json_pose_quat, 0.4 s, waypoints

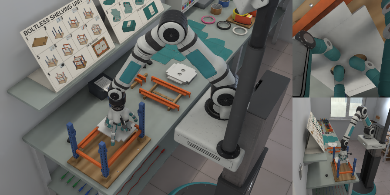R 463 203 119, -1 0 -100, 100 0 -1, 21, tips 0 -16 129, 90 -29 145, 15 13 132, -15 13 132, -89 -29 145. Base. Camera -273 1051 1417, 41 -59 -70, -82 -57 1
{"arm": {"position": [0.463, 0.203, 0.119], "rotation": [0.004, -0.705, -0.709, 0.004], "gripper": 0.021, "thumb": [0.000, -0.016, 0.129], "index": [0.090, -0.029, 0.145], "middle": [0.015, 0.013, 0.132], "ring": [-0.015, 0.013, 0.132], "little": [-0.089, -0.029, 0.145]}, "base": [0.000, 0.000, 0.000]}

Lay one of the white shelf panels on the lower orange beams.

{"arm": {"position": [0.461, 0.201, 0.110], "gripper": 0.007, "index": [0.089, -0.029, 0.145], "middle": [0.008, 0.012, 0.129], "ring": [-0.009, 0.012, 0.129]}}
